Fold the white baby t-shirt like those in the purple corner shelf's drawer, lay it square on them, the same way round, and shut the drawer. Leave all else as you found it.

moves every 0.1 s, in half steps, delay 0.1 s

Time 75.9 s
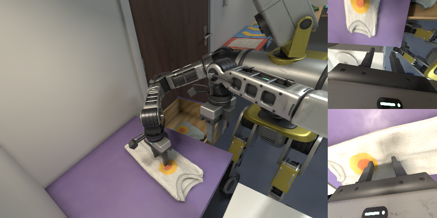C535 R479642365500600499435501576051e485596437 L529606354492599493576511565044e574556298

hold
R500506503501500502497
hold
R498508504503500500497
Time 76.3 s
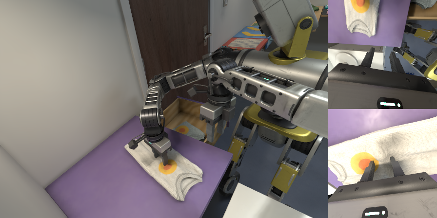C535 R479642365500600499435501576044e485596436 L529606354492599493576511565044e574556298

hold
R498506501
hold
R498506504501500502496
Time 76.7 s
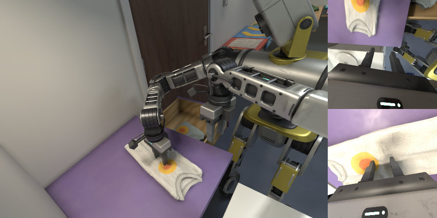C535 R479642365501600500435501576041e485596436 L529606354492599493576511565044e574556298

hold
hold
R498508501
R498508501503500500496
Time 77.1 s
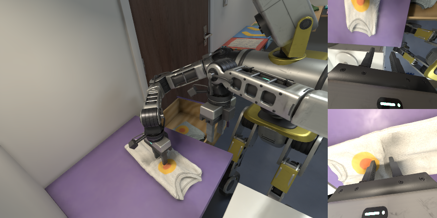C535 R479642365500600499435501576038e485596437 L529606354492599493576511565044e574556298

hold
R498506504501500502497
hold
R498506501503500500497
